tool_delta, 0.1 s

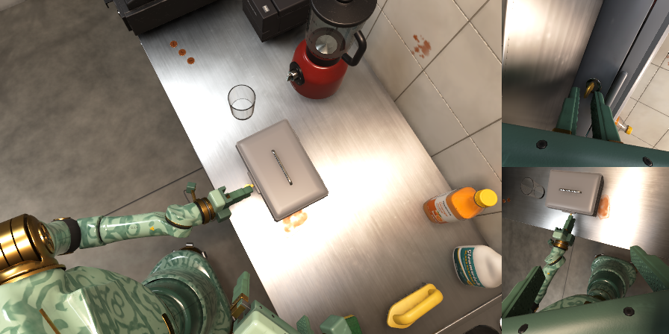R 34 593 -72, 2 90 44, 78 26 -57, 110. L -13 1006 173, 83 37 42, 27 -92 29, 16. Camera 1042, 0 97 24, 100 0 0

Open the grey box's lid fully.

R500500500500500500500 L489500505500500512500
